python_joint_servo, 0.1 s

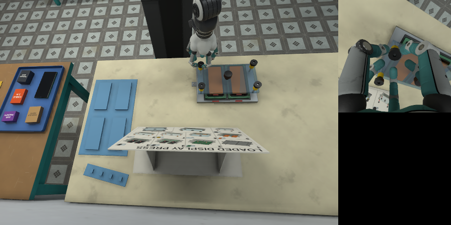R joints -25 26 129 0 25 -36, 418 171 103, 0 0 -100, 48 88 0, 42, tips 0 -29 146, 28 -8 146, 18 24 146, -19 21 146, -26 -10 146. Torso joints 780. Base. Camera 930 110 739, -39 -10 -92, -3 99 -10
arm.servo_j([-0.444, 0.458, 2.253, -0.005, 0.430, -0.622])
arm.gripper.move(0.042)
arm.move_thumb(0.000, -0.029, 0.146)
arm.move_index(0.028, -0.008, 0.146)
arm.move_middle(0.018, 0.024, 0.146)
arm.move_ring(-0.019, 0.021, 0.146)
arm.move_little(-0.026, -0.010, 0.146)
torso.move(0.780)
base.move(0.000, 0.000, 0.000)

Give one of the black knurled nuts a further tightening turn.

arm.servo_j([-0.443, 0.457, 2.255, -0.008, 0.430, -1.066])
arm.gripper.move(0.044)
arm.move_thumb(0.000, -0.030, 0.147)
arm.move_index(0.028, -0.009, 0.146)
arm.move_ring(-0.018, 0.023, 0.147)
arm.move_little(-0.029, -0.010, 0.146)
